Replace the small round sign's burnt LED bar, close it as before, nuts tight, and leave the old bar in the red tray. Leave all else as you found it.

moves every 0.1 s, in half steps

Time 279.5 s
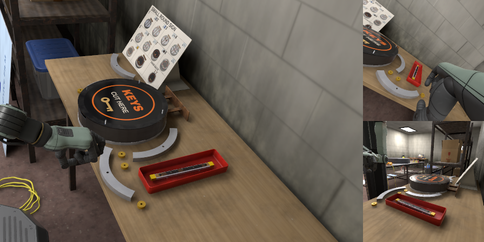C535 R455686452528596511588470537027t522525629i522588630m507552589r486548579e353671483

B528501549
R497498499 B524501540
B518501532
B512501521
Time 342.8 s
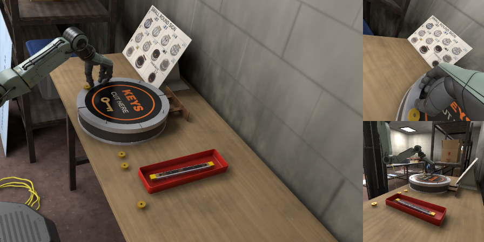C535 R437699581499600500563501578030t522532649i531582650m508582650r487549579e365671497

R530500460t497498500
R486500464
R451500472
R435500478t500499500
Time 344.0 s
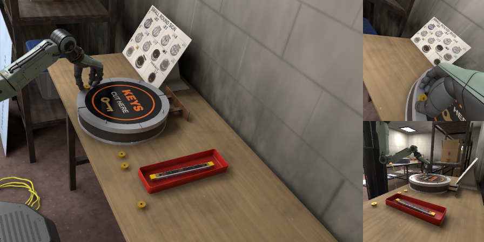C535 R428699575499600500563500578035t519528649i531582650m508582650r487549579e357671489

R515498549
R530498537t500505499
R545498516t498507499
R553500490t497506499
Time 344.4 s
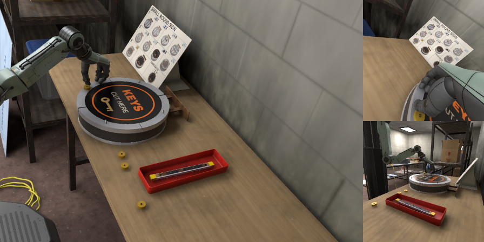C535 R433699582499600500563501577033t523530649i531582650m508582650r487549579e363671496

R557500466t495503499
R533500457t497500500
R487500462t500498500
R455500474498500499500
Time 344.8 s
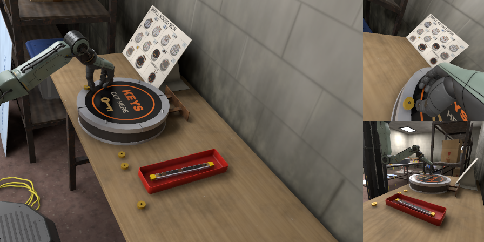C535 R439699575499600501563500578031t518532648i531582650m508582650r487549579e363671495

R447498489
R453500505
R463500526t506498501
R481500543t508502501
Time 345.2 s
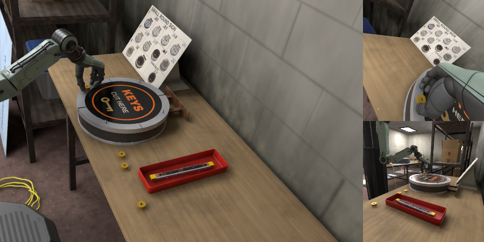C535 R429699576500600500563501578039t516524649i531582650m508582650r487549579e358671490

R505500549t508506500
R528500541t504509499
R547500517t501509499
R553500490t498505499
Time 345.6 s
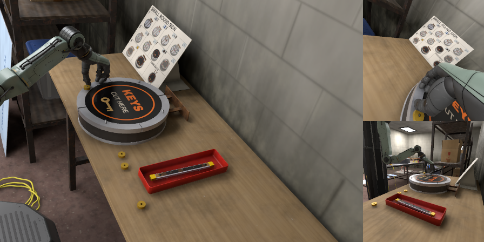C535 R435700582499600499563501578031t523532649i531582650m508582650r487549579e364671496

R551498467t497501500
R530498460t497498500
R487500465t498497500
R456500475
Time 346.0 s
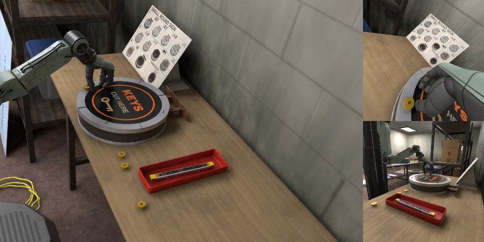C535 R437699574499600500563501578032t520531648i531582650m508582650r487549579e363671495

R447500489
R452500506
R463500526t505499501
R481500543t507502501
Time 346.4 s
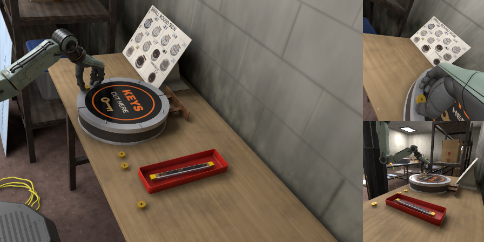C535 R429699576500600500563501578039t517524649i531582650m508582650r487549579e358671490

R505500549t507506500
R528500541t504509499
R545500519t500509499
R552498491t498506499
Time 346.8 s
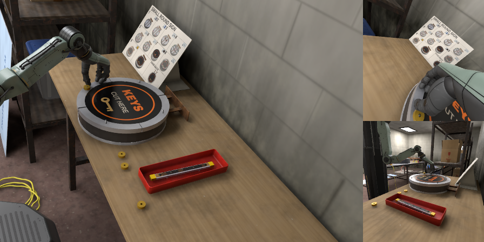C535 R433700582499600499563501578031t524531649i531582650m508582650r487549579e364671496

R554498466t497503499
R532500459t498499500
R487500465t498497500
R455500474
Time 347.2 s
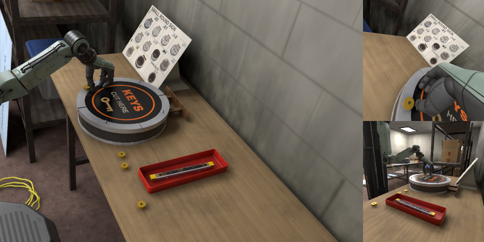C535 R437699574499600500563501578031t520532648i531582650m508582650r487549579e363671495

R447498489t499498500
R452500506
R462500528t505497501
R481500543t507501501
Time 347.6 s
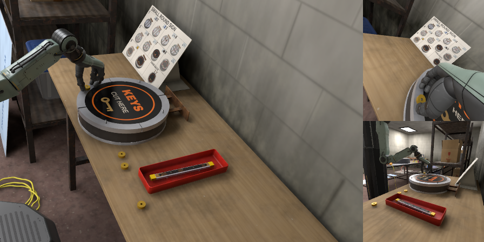C535 R429699576500600500563501578039t516524649i531582650m508582650r487549579e358671490

R505500549t507505500
R528500541t505509499
R545500519t501509499
R553498490t498506499
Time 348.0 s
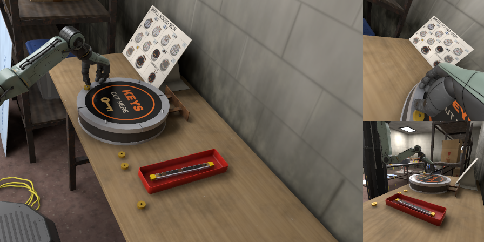C535 R433700582499600499563501578032t524531649i531582650m508582650r487549579e364671496

R554498466t497501500
R531500461t497499500
R487500465t498498500
R451500472
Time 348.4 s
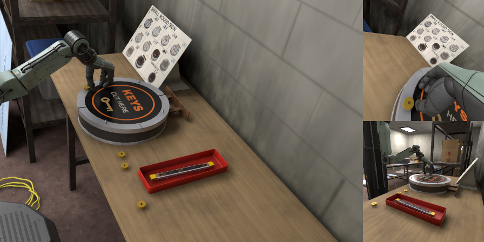C535 R438699574499600500563501578032t520531649i531582650m508582650r487549579e363671495

R435500478
R444500486
R469500496t504498501
hold
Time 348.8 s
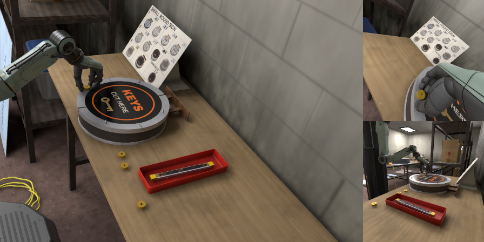C535 R428699571500600500563500578033t520530649i531582650m508582650r487549579e356670488

hold
hold
Rt500504500i500496500m500497500
Rt500506500i500494500m500495500
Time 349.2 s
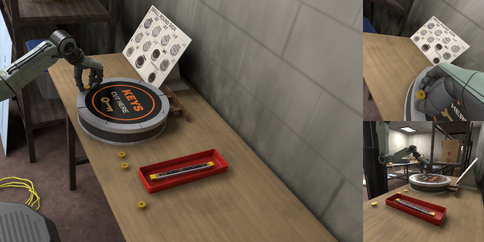C535 R428699571499600500563500578029t520532649i531579650m508580650r487549579e356670488

Rt500506500i500494500m500495500
Rt500505500i500494500m500495500
Rt500501500i500494500m500495500
Ri500499499m500495500
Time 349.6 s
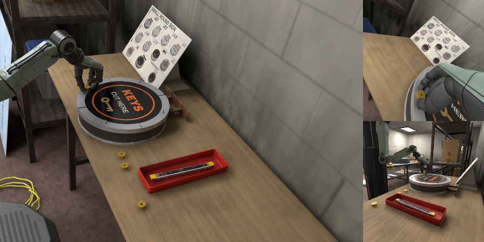C535 R429699571499600500563500578020t520535649i531574651m508574650r487549579e356670488

Rm501495500
Rt500503499i500497499m501500500
Rt501510498i499493499m500498499r500500499
Rt501516496i499490498m499494497r500500496
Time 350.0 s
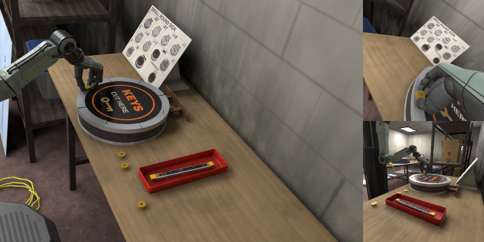C535 R429699571499600500563501578018t520536649i531574650m508573650r487549579e356670488

R498500499500506500500t501517495i498490497
R500500500500522500500t502517495i498490497m500493497r500500496
R499500502500536500500m500493497r500500497
R499500502500550500500i498490497r500500497
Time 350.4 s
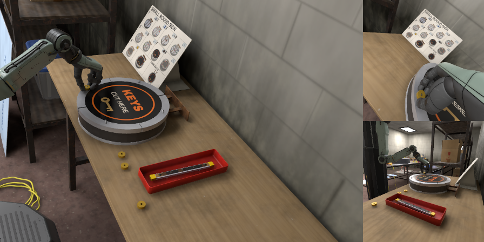C535 R428699571499600500574501567017t518536649i531573650m508572650r487549574e355670487

R499500502500558500500r500501497
R499500502498562499500t504519495i498489497m499492497r500501497
R499500502498566499500t505522493i498488496m499490495r500501497
R499500502500568500500r500501497
